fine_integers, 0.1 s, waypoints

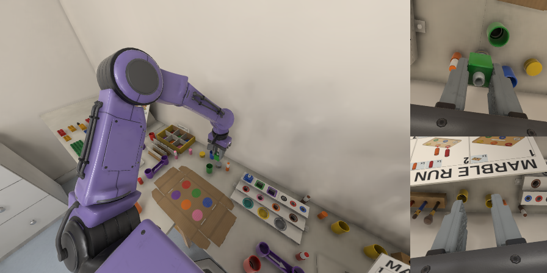R 417 -339 319, 0 1 -100, -18 98 1, 33. L 512 246 147, 0 0 -100, 7 100 0, 28. Base. Head 35 42. Camera 119 48 656, 61 43 -67, 57 -82 0
41690,-33867,31940,-2900,31265,102,3263,51159,24571,14739,-1101,-31382,-21,2758,0,0,0,6098,7318

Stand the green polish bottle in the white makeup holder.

41738,-33966,31943,-2877,31267,142,3263,52709,17114,14739,-1201,-31414,-16,58,-21,0,-11,6071,7323
